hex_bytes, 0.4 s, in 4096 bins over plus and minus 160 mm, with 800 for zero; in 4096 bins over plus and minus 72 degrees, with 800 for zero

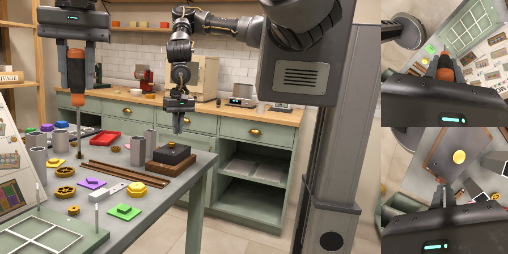R -30 272 1032, 0 100 0, -90 0 -44, 8. L -199 59 516, 0 100 0, -98 0 -17, 29. Base. Camera 388, 2 24 97, 100 -7 0

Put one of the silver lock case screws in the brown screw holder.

3CB9378D4807807C1AF40800800800800800800FF7800800800
